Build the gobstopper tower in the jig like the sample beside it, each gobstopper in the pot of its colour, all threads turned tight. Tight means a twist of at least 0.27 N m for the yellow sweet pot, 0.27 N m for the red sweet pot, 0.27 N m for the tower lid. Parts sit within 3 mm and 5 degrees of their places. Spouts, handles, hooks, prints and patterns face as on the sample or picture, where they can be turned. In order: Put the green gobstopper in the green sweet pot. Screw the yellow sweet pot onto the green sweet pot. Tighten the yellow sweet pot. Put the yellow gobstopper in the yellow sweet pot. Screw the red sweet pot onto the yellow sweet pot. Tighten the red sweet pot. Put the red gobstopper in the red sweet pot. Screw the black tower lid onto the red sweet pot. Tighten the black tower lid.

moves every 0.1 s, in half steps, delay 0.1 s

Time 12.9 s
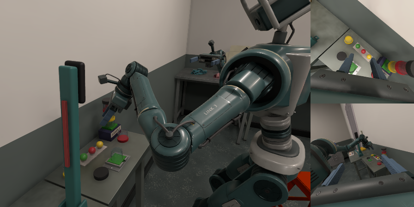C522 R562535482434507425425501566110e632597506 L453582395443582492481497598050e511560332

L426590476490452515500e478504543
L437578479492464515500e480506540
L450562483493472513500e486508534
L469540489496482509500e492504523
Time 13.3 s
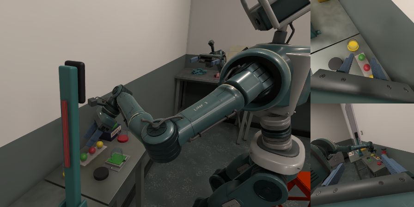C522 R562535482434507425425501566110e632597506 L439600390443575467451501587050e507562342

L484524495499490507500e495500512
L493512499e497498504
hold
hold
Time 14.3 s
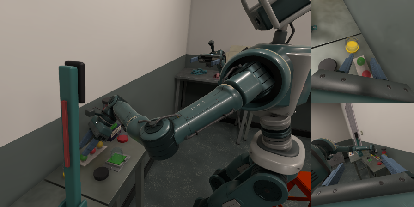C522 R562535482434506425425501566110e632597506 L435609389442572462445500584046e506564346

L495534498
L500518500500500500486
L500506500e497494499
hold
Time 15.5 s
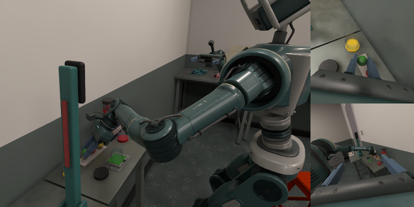C522 R562535482434506425425501566110e632597506 L438609388440574469455500589028e507560339

L573458505503538496500
L577468509502540499500
L575484510500540500500
L569496511500536500500
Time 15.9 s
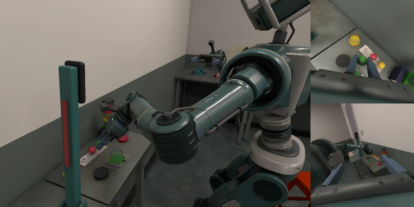C522 R562535482434506425425501566110e632597506 L452600389435575488481499598028e512548325

L553512510499530503500
L538524507499524503500
L520528503499516503500
L505524502501508502500
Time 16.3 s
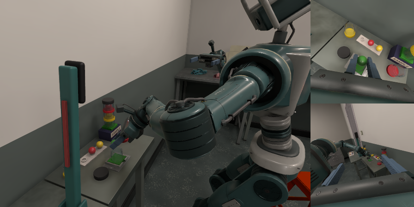C522 R562535482434506425425501566110e632597506 L464602391432574503504500600028e517540319

hold
L500504500
hold
hold
hold
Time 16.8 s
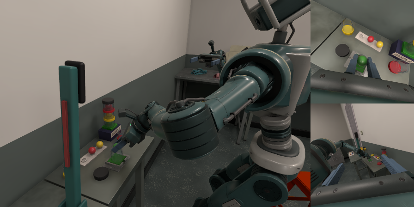C522 R562535482434506425425501566110e632597506 L465605391432573506508499600028e517540318

L497500499
L496500497
hold
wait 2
L500500500498500501510
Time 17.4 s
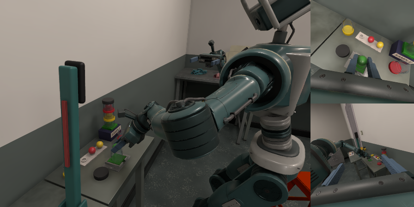C522 R562535482434506425425501566110e632597506 L465605391432573506507499600028e517540318

L500500500498500501509
hold
hold
L497496499505496497534
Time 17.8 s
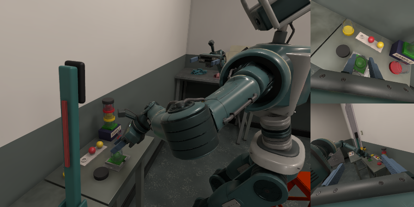C522 R562535482434506425425501566110e632597506 L465605391432573505507500600037e517541319

L494490497512486493500
L486484491523470488500
L476484488534454480500
L463484481545438474500
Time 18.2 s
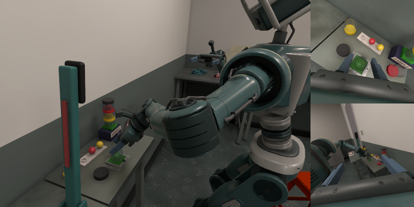C522 R562535482434506425425501566110e632597506 L463603390435576504496491599057e517539318

L453484475551422468500
L442486472550412462500
L433488468544408459500
L428492466537404458500
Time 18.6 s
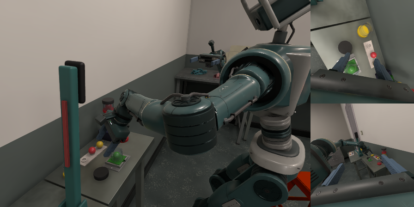C522 R562535482434506425425501566110e632597506 L453600385452588503441466573071e516539319

L428496466530402459500
L435502467523402463500e456546571
L441506470516400467500e457532577
L454512477510408472500
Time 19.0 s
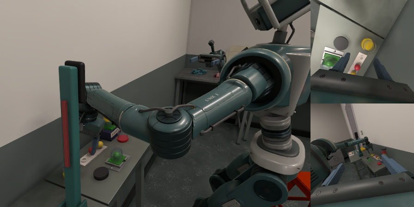C522 R562535482434507425425501566110e632597506 L439599378480598501402480505071e508549330

L465516480504422478500
L476518485499442485500
L486518491498464492500
L494512494498482496500
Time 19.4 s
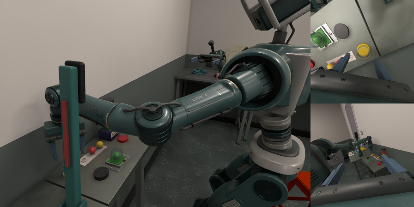C522 R562535482434507425425501566110e632597506 L431602374499600501414499449071e501552345

L498506496
hold
hold
hold
hold
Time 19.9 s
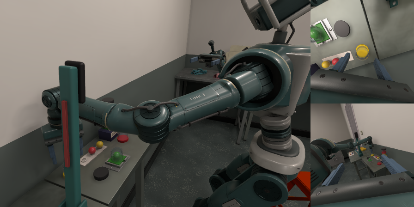C522 R562535482434506425425501566110e632597506 L430604373500600500419500442071e501553347

hold
L500514500
L500530500501500502488
L500544500
L500548500
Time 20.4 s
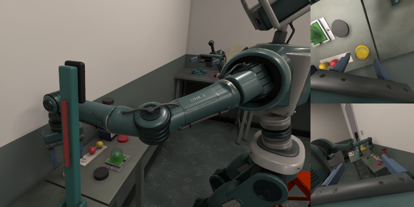C522 R562535482434506425425501566110e632597506 L430608373500600500419500442064e501554347

L500544500
L501534502
L500518500
L500508500500500500485
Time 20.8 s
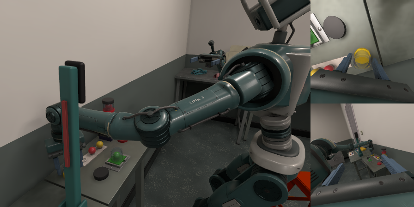C522 R562535482434506425425501566110e632597506 L430616373500600500419500442059e502557349

hold
hold
hold
L500498500
L504488503500504500495
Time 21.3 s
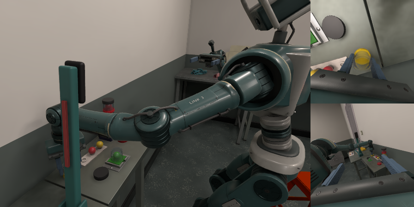C522 R562535482434506425425501566110e632597506 L430617373500600500419500442047e502557349

L512476505500508500500
L530462514500514500500
L551452523501520497500
L573444531501524497500
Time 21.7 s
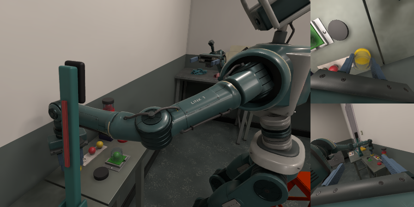C522 R562535482434506425425501566110e632597506 L433612375499600500415499447047e503556345

L589444539501526497500
L596454544501528497500
L597468546501526497500
L590488541500522500500
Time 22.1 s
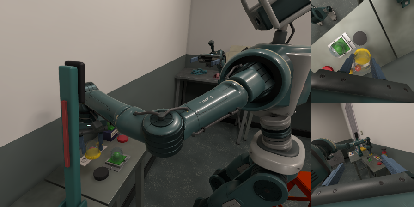C522 R562535482434506425425501566110e632597506 L450601383500600500407500464047e507552333

L574502533500518500500
L548510522502514499500
L525510514502508499500
L512508505
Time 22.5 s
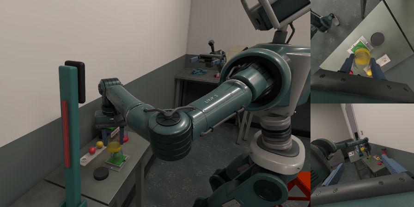C522 R562535482434506425425501566110e632597506 L466600390499600500403499477047e510550329

hold
L500500500
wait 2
L498508501
L499516503
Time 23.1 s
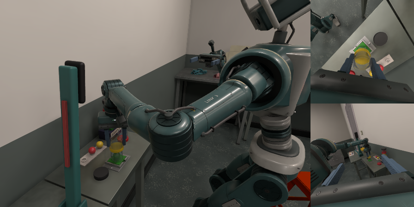C522 R562535482434506425425501566110e632597506 L467601391500600500402500478047e510550328

L499520503
L500518500498504501500
L500512500498524501500
L502510499499548498500
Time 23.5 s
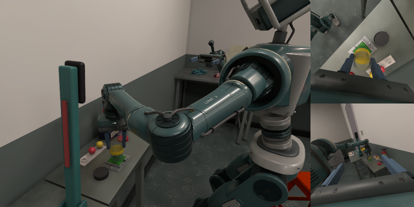C522 R562535482434506425425501566110e632597506 L467604391499600500402499479047e510551329

L502510499500578500500
L502510499498600501500
L502510499498610501500
L500510500498610501500
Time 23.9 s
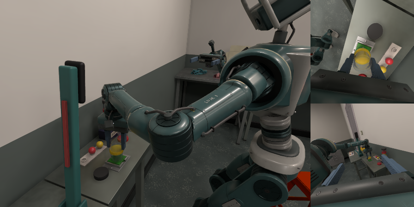C522 R562535482434506425425501566110e632597506 L467604391499600501405499531047e510550329

L500510500498610501500
L500510500500610500500
L502510499500610500500
L502510499500612500500
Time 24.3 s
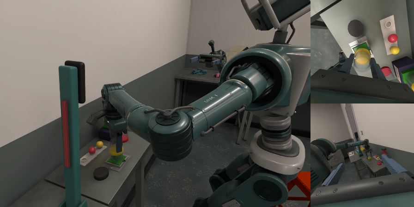C522 R562535482434506425425501566110e632597506 L467604391500600500457500590047e510550329

L500510500500612500500
L500510500500612500500
L500510500500610500500
L500510500500610500500
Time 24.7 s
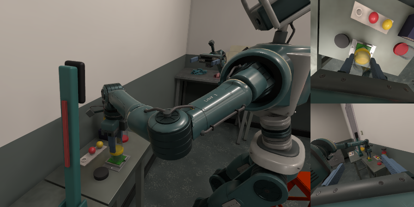C522 R562535482434506425425501566110e632597506 L467605391500600500536500593047e510549329

L500510500500612500500
L500510500500612500500
L500510500500612500500
L500510500500610500500
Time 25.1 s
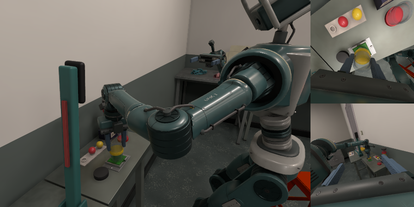C522 R562535482434506425425501566110e632597506 L467605391500600500592500538047e510549329

L500510500500610500500
L500510500500608500500
L502510499502584499500
L502510499502556499510
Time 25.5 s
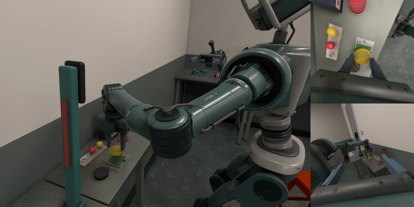C522 R562535482434506425425501566110e632597506 L467605391499600500592500460047e509548329

L502510499500530500500
hold
hold
L501498502500496500500
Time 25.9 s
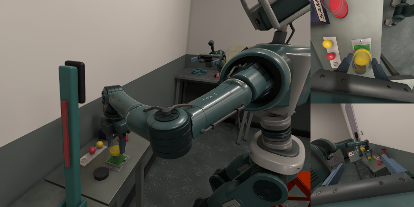C522 R562535482434506425425501566110e632597506 L467606391499600500578500438057e510548329

L498496501500472500500
L498494501500444500500
L500494500500418500500
L501496502500402500500
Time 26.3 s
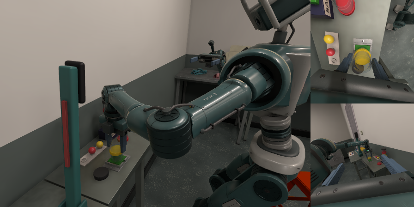C522 R562535482434506425425501566110e632597506 L467605391500600500589500455057e510548329

L500498500500394500500
L500498500500392500500
L500498500500392500500
L500500500500392500500
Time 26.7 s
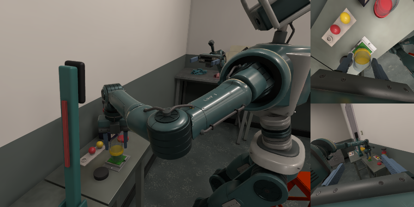C522 R562535482434506425425501566110e632597506 L467605391500600500596500529057e510549329

L500502500500394500500
L500500500500394500500
L500500500500392500500
L500500500500394500500e501496497
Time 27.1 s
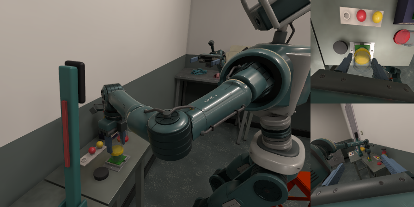C522 R562535482434506425425501566110e632597506 L467605391500600500546500589057e510550329

L500500500498394501500
L500500500498394501500
L500500500500392500500
L500500500500392500500
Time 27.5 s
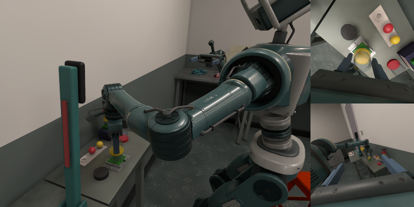C522 R562535482434506425425501566110e632597506 L467605391500600500469500595057e510550329

L500500500500392500500
L500500500500394500500
L500500500500394500500
L500500500500396500500
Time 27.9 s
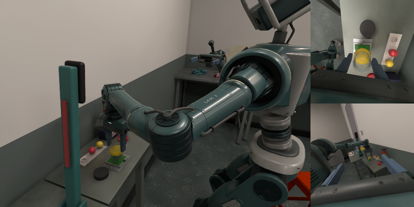C522 R562535482434506425425501566110e632597506 L467605391500600500410500544057e510550329

L500500500500416500500
L500502500500440500487
L500502500500468500500
L500500500
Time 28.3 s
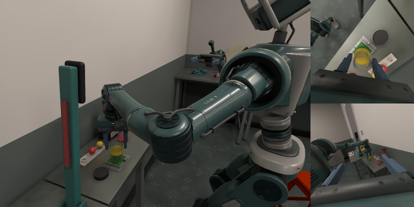C522 R562535482434506425425501566110e632597506 L467605391499600500402499483057e510551329

hold
L500500500500506500500
L500504500500530500495
L500508500500558500500
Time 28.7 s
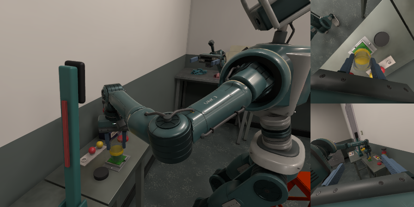C522 R562535482434506425425501566110e632597506 L467605391499600500402499479047e510551329

L501510502500584500500
L501510502500602500500
L501510502500612500500
L501510502500612500500
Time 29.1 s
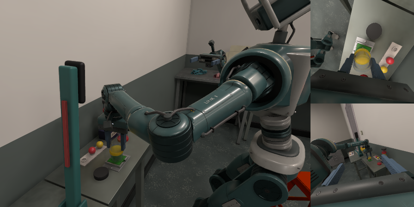C522 R562535482434506425425501566110e632597506 L467605391499600500406499535047e510551329

L502510499500614500500
L502510499500612500500
L501510502500612500500
L501510502500612500500
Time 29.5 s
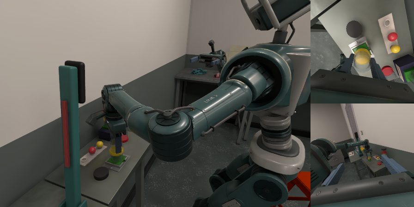C522 R562535482434506425425501566110e632597506 L467605391499600500462500593047e510550329

L503510501500614500500
L502510499500614500500
L502510499500614500500
L502510499500610500500
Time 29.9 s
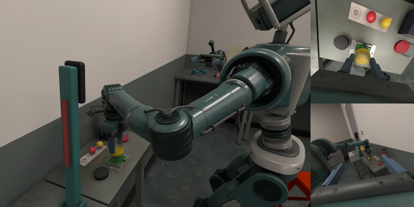C522 R562535482434506425425501566110e632597506 L467605391499600500542500591047e510549329

L500510500500598500500
L500510500500584500500
L502508499500570500500
L502508499500554500500
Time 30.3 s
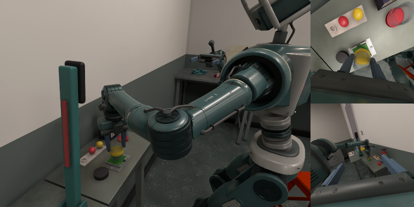C522 R562535482434506425425501566110e632597506 L467605391500600500590500543048e510549329

L502506499500538500500
L500506500500526500500
hold
hold
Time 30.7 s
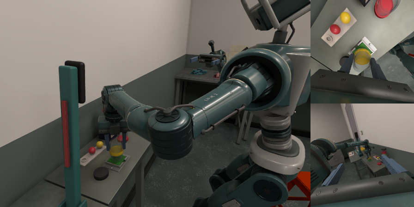C522 R562535482434506425425501566110e632597506 L467606391499600501598500519048e510549328

L502502499
L502498499498506501514
L502496499
L501496502500506500500
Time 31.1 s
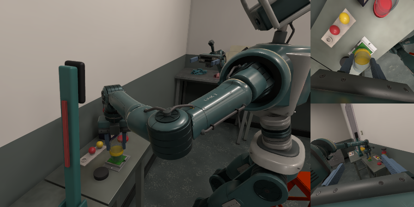C522 R562535482434506425425501566110e632597506 L467606391499600500599501517052e510549328

hold
L498498501500500500500
L500482500500494500500
L500464500502488504500
